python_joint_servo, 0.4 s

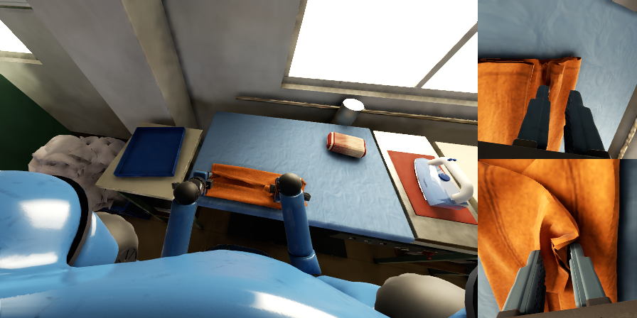R joints -21 -4 128 -6 -109 -72, 414 -109 864, 26 0 -97, -97 -1 -26, 29. L joints -1 -23 142 -1 -77 -89, 420 212 907, 67 0 -74, 74 0 67, 20. Torso joints 637. Base. Head 10 55. Camera 102 13 1552, 56 10 -82, 18 -98 0
right.servo_j([-0.369, -0.074, 2.228, -0.099, -1.907, -1.258])
right.gripper.move(0.029)
left.servo_j([-0.019, -0.395, 2.472, -0.012, -1.343, -1.551])
left.gripper.move(0.020)
torso.move(0.637)
base.move(0.000, 0.000, 0.000)
head.move(0.176, 0.961)

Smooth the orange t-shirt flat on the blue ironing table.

right.servo_j([-0.365, -0.092, 2.182, -0.091, -1.854, -1.253])
left.servo_j([-0.019, -0.394, 2.471, -0.011, -1.344, -1.552])
